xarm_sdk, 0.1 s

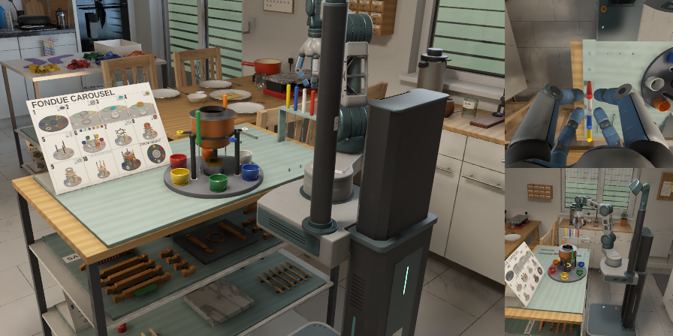R 417 -309 281, 0 0 -100, 70 71 0, 31, tips 0 -25 158, 25 0 158, 0 25 157, -25 0 157. Base. Camera -762 990 673, 70 -60 -39, -65 -76 1
arm.set_servo_cartesian([416.7, -308.7, 280.6, -179.9, -0.1, 135.2])
arm.set_gripper_position(166)
arm.move_thumb(0.0, -25.2, 157.5)
arm.move_index(25.2, 0.0, 157.5)
arm.move_middle(0.0, 25.1, 157.5)
arm.move_ring(-25.2, 0.0, 157.4)
base.move(0.0, 0.0, 0.0)

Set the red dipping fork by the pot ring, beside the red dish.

arm.set_servo_cartesian([417.1, -309.6, 277.5, -180.0, 0.0, 135.1])
arm.set_gripper_position(168)
arm.move_thumb(0.0, -25.7, 157.1)
arm.move_index(25.3, 0.0, 157.5)
arm.move_middle(0.0, 25.3, 157.4)
arm.move_ring(-25.8, 0.0, 156.9)
